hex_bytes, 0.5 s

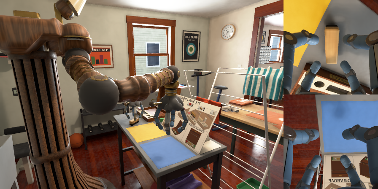R 139 347 718, -1 100 -1, 37 1 93, 75, tips 0 -48 179, 48 0 179, 0 47 179, -47 0 179. L -80 472 1218, 0 100 0, -99 0 -17, 78, tips 0 48 179, 48 0 178, 0 -49 178, -48 0 179. Base. Camera 539, -1 22 98, 100 3 0

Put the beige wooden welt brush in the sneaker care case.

8008008008008008009D48008008008008008008008008008008008007ED80D959800800800D008006F08017168008028008FA802902800803800800800
